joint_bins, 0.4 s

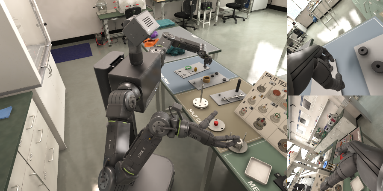R joints 14 53 19 142 47 -66 131, 476 -271 409, 69 73 4, 71 -65 -27, 81, tips 13 -10 103, 18 89 104, 3 90 105, -11 90 102, -24 88 86. L joints 87 100 -111 76 64 -42 57, 325 740 63, 0 -2 -100, -45 -90 2, 21, tips 14 -16 91, 14 -63 92, 5 -37 63, -8 -34 56, -18 -33 51. Torso joints 751. Base. Camera 434 -729 852, -36 72 -60, 92 39 -8

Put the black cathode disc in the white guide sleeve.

127 128 129 128 128 128 128 255 128 128 128 128 128 128 128 128 128 128 128 128 128 128 128 111 99 112 68 168 141 134 67 128 128 128 128 128 128 128 128 128 128 128 128 128 128 128 128 128 128 128
